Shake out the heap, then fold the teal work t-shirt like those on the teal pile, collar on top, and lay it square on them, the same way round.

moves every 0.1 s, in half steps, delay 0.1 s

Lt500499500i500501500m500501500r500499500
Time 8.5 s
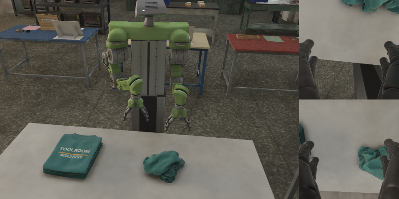C530 R482725576500600500600500500126t518426647i518574647m482574647r482426647e448690639 L549737569500600500400500500126t518574647i518426647m482426647r482574647e550696643

R505504497500498500500t500506500i500494500m500494500r500506500 L503502495500492500500t500494500i500506500m500506500r500494500
R511510488500496500500t500512500i500489500m500489500r500511500 L509504486500478500500t500488500i500512500m500512500r500488500
R516514483500496500500t500511500i500489500m500489500r500511500 L513506478500470500500t500489500i500511500m500511500r500489500
R518516482500496500500t500509499i500490499m500490499r500510499 L514506474500468500500t500491500i500511500m500511500r500489500
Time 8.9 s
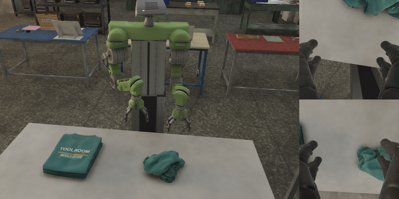C530 R483726574500600500600500502114t518435647i518565647m482565647r482435647e449691637 L550738567500600500401500490113t518565647i518435647m482435647r482565647e550697641

R516516483500494500500t500506500i500490500m500490500r500510500 L514506474500468500500t500494500i500510500m500510500r500490500
R516514483498494500500t500505500i500496500m500496500r500504500 L513506476500466500500t500495500i500504500m500504500r500496500
R516516483498494500500t500505500i500496500m500496500r500504500 L511506478498466500500t500495500i500504500m500504500r500496500e501504478
R516514483500494498500t500500501i500491501m500491501r500509501 L513506478498468500500t500500501i500509500m500509500r500491500e500500480
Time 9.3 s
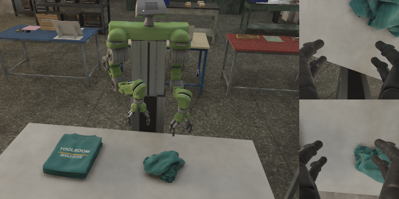C530 R487730570500600500600500506096t518444647i518556647m482556647r482444647e451693633 L553739561500600500406500466095t518556647i518445647m482445647r482555647e550699635

R516514485500494498500t500514501i500470498m500470498r500530498e507504489 L513504478500468500500t500486501i500530498m500530498r500470498e501504478
R516514485498496500500t500501500i500500499m500500499r500500499 L513504478500468500500t500499500i500499500m500499500r500501500e501506476
R518514484498496500500t500509499i500495500m500495500r500505500 L513506478498468500500t500501499e503500478
R516516483500494500500t500495499i500515500m500515500r500485500 L513506476498468500500i500485500m500485500r500515500
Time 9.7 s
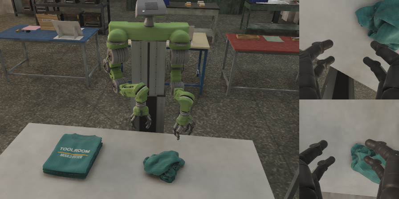C530 R491733566500600500600500509075t518451648i518542647m482542647r482458647e453695629 L556741556500600501417500445077t518550648i518457647m482457647r482543647e550700630

R516516483500494500500 L511504478500468500500
R516516483498494500500 L513506478500468500500
R516514483498494500500e509500486 L513506478498468500500
R516514485 L513506478498468500500
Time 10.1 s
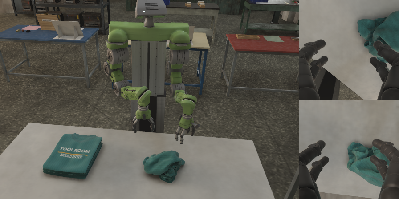C530 R494737562500600500599500514089t518447647i518552647m482552647r482448647e456697625 L559743551500600500432500427090t518553647i518448647m482448647r482552647e551701625

R516514485500496500500 L513504478500468500500
R516514485500494498500 L513506478500468500500
R516514483498494498500 L512506476498466500500
R516516483498494500500 L511506478498468500500
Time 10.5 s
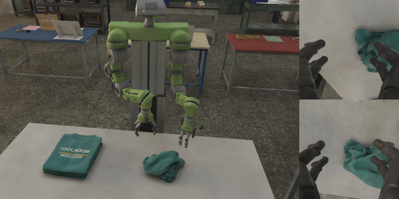C530 R498740558500600501598500518089t518447647i518553647m482553647r482447647e458697621 L562744546500600500452500412090t518553647i518447647m482447647r482553647e552702620

R518514485498494500500 L513504478500468500500
R516514485498494500500 L513504478500468500500
R516516485500496500500 L513504478500468498500
R516514483500496500500 L511506478500468498500
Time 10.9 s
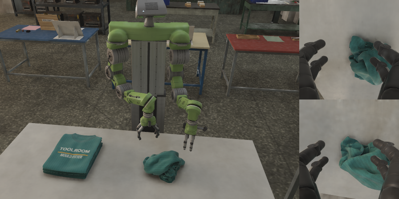C530 R502743554500600500598500522089t518447647i518553647m482553647r482447647e461699618 L565746541500600500474500403090t518553647i518447647m482447647r482553647e553704614

R516514483498494498500 L511506478498468500500
R514514483498494498500 L513504478498468500500
R510510490500496500500 L510502484498476500500
R505504497 L503500495500488500500
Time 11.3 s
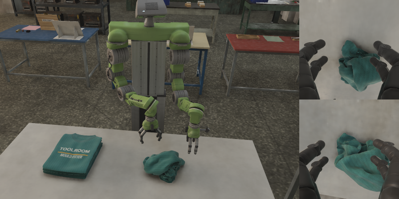C530 R505747550500600500597500525089t518447647i518553647m482553647r482447647e463700614 L568747536500600500497500400090t518553647i518447647m482447647r482553647e554705609

hold
L499498504
hold
hold
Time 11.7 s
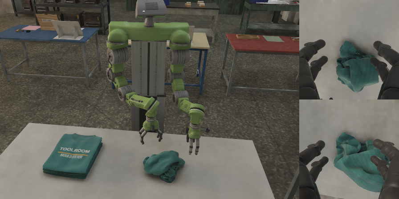C530 R506747550500600500597500526089t518447647i518553647m482553647r482447647e464700613 L568747535500600500500500400090t518553647i518447647m482447647r482553647e554705608

hold
R498498502 L498498502
R497498503
L497498503
hold
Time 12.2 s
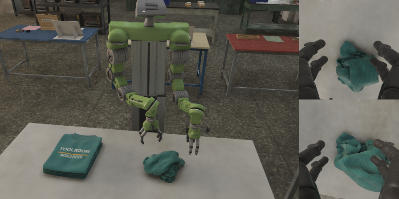C530 R505747550500600500597500526089t518447647i518553647m482553647r482447647e464700613 L568747535500600500500500400090t518553647i518447647m482447647r482553647e554705608

hold
R509510496500502500500t500506500i500497500m500497500r500503500
R519522488500506500500t500511500i500491500m500491500r500509500
R522528484500508500500t500513500i500488500m500488500r500512500
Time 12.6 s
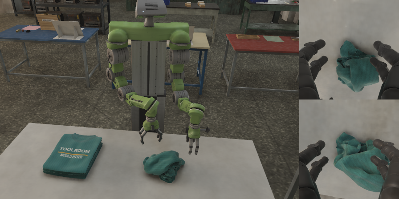C530 R506748550500600500597500525088t518449647i518552647m482552647r482448647e464701613 L568747535500600500500500400090t518553647i518447647m482447647r482553647e554705608

R522528486498508500500t500508500i500488500m500488500r500512500
R519528490498506498500i500495500m500495500r500505500
R516528491498506498500t500502500i500495500m500495500r500505500
R512528492498508500500t500504500i500496500m500496500r500504500
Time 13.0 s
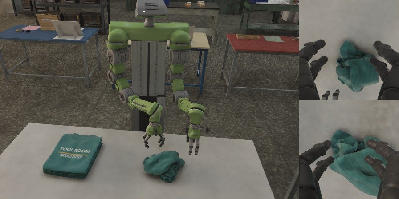C530 R511754547500600500598500520063t518461647i518540647m482540647r482460647e467703609 L568747535500600500500500400090t518553647i518447647m482447647r482553647e554705608

R510530494498508500500t500508498i500487498m500487498r500513498
R507530495500506498500t500502500i500498500m500498500r500502500
R507532495500506498500
R503532497
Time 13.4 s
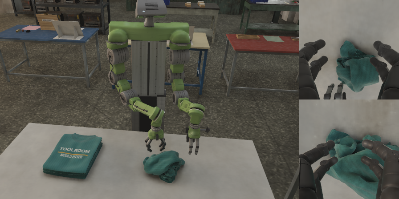C530 R514761545500600500599500515049t518467646i518531646m482531646r482469646e469705607 L568747535500600500500500400090t518553647i518447647m482447647r482553647e554705608

R502532500498502500500
R500534502498504500500
R502534500
R502534500500504500500
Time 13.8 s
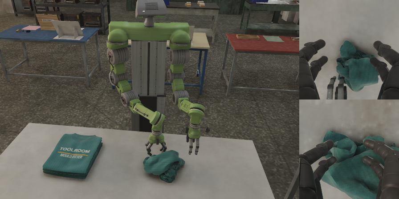C530 R514768544500600500599500512055t518464647i518535647m482535647r482465647e470707607 L568747535500600500500500400090t518553647i518447647m482447647r482553647e554705608

R500536500
R500536500498502500500
R500536502498504498500
R497522503
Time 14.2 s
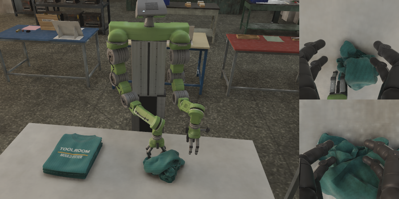C530 R515776544500600500600500510055t518464647i518535647m482535647r482465647e470709606 L568747535500600500500500400090t518553647i518447647m482447647r482553647e554705608

hold
R498500502
hold
hold
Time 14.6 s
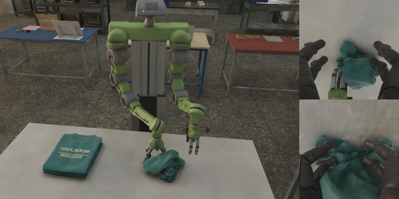C530 R515779544501600500600499508055t518464647i518535647m482535647r482465647e470710607 L568747535500600500500500400090t518553647i518447647m482447647r482553647e554705608

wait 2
R496498507
R495496513
R495496515e496496507
R495500513e497496505
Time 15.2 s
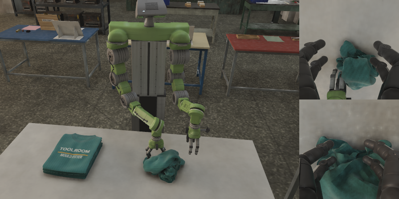C530 R514778545501600500600499508055t518464647i518535647m482535647r482465647e469710608 L568747535500600500500500400090t518553647i518447647m482447647r482553647e554705608

R496502507m500501500e499498504
R494506507
R495510505
R497514503
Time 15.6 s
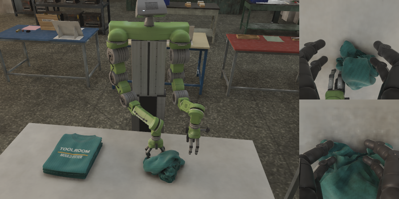C530 R514779547501600500600499508055t518464647i518535647m482536647r482465647e468710609 L568747535500600500500500400090t518553647i518447647m482447647r482553647e554705608

hold
hold
R498500502
hold
hold
